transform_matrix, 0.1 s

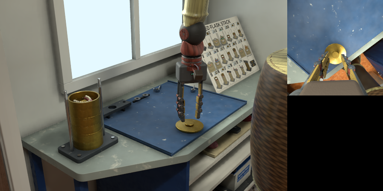R 459 -2 66, 1 0 -100, -55 -83 -1, 44. Base. Camera -200 819 568, 68 -63 -38, -69 -73 -3
matrix: 0.833 -0.554 0.008 0.459 -0.554 -0.833 0.002 -0.002 0.006 -0.007 -1.000 0.066; gripper: 0.044
base: 0.000 0.000 0.000

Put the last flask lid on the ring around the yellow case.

matrix: 0.833 -0.554 0.007 0.459 -0.554 -0.833 0.003 -0.004 0.004 -0.006 -1.000 0.047
